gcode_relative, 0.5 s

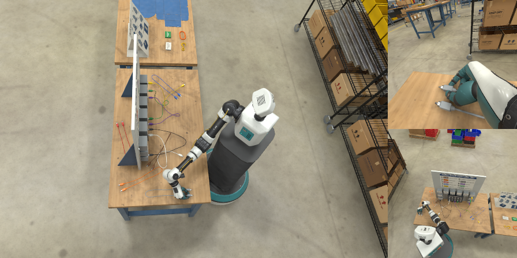R 533 -63 16, -44 54 -72, 77 64 0, 2, tips 15 34 124, 16 58 125, 7 44 67, -9 40 59, -21 39 54. Base. Camera 1015 87 1968, -42 -21 -88, -63 76 12

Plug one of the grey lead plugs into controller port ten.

G91 G1 X6.2 Y-31.9 Z81.5 A-2.6 B3.1 C-7.0 S0.1
M100 (middle) 0.1 1.2 -3.9
M100 (ring) -1.0 0.9 -1.4
M100 (little) -0.5 1.4 -3.0
